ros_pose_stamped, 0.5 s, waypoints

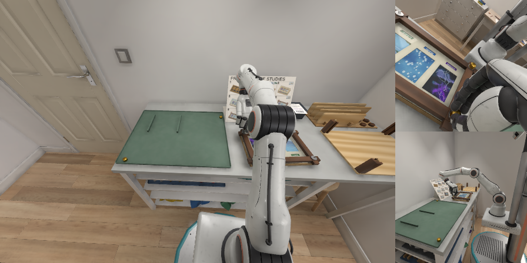R 609 -28 78, 0 -2 -100, -98 -19 1, 5, tips 22 52 175, 33 75 176, 9 81 177, -14 59 84, -31 58 76. Base. Camera 22 168 609, 70 10 -71, 15 -99 0
pose: {position: {x: 0.6092, y: -0.0277, z: 0.0777}, orientation: {x: 0.771, y: -0.637, z: 0.004, w: 0.008}}
gripper: {position: 0.0053}
thumb: {thumb_x: 0.0223, thumb_y: 0.0516, thumb_z: 0.1752}
index: {index_x: 0.0326, index_y: 0.0750, index_z: 0.1765}
middle: {middle_x: 0.0088, middle_y: 0.0814, middle_z: 0.1768}
ring: {ring_x: -0.0139, ring_y: 0.0594, ring_z: 0.0842}
little: {little_x: -0.0310, little_y: 0.0578, little_z: 0.0762}
base: {forward: 0.0000, left: 0.0000, turn_left: 0.000}

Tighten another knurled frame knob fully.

pose: {position: {x: 0.6090, y: -0.0264, z: 0.0727}, orientation: {x: 0.771, y: -0.637, z: -0.001, w: 0.007}}
gripper: {position: 0.0302}
thumb: {thumb_x: 0.0211, thumb_y: 0.0388, thumb_z: 0.1772}
index: {index_x: 0.0333, index_y: 0.0943, index_z: 0.1785}
middle: {middle_x: 0.0088, middle_y: 0.0895, middle_z: 0.1778}
ring: {ring_x: -0.0148, ring_y: 0.0605, ring_z: 0.0883}
little: {little_x: -0.0311, little_y: 0.0579, little_z: 0.0781}
base: {forward: 0.0000, left: 0.0001, turn_left: 0.000}
